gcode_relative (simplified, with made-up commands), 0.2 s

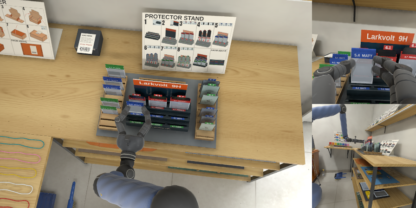R 933 44 1034, 99 -12 -2, -12 -99 1, 47, tips 0 -35 176, 15 34 178, -15 34 178. Base. Camera 518 -47 2200, 36 0 -93, 1 -100 0

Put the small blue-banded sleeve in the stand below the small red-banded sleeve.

G91 G1 X2.5 Y-0.7 Z-4.0 A0.1 B-0.5 C0.0 S31.7
